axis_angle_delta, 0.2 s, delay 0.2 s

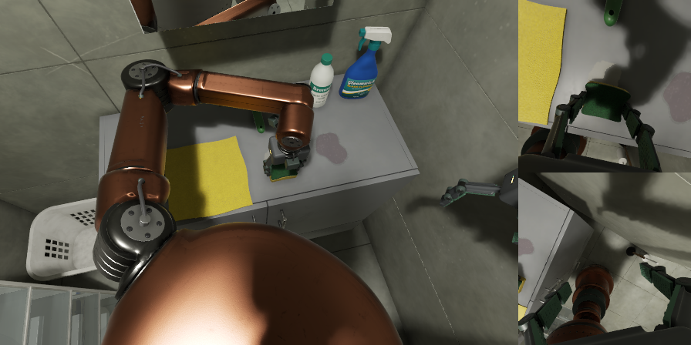R 480 -270 235, 0 0 -100, 0 -100 0, 138. L 457 175 34, 8 7 -99, 70 -72 0, 78. Camera 95 32 820, 36 23 -91, 53 -84 0

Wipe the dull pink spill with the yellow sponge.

right position: 0.0 0.0 0.0
left position: -0.5 -2.2 3.1; rotation: -0.51 0.82 -0.24 0.4; gripper: 7.7
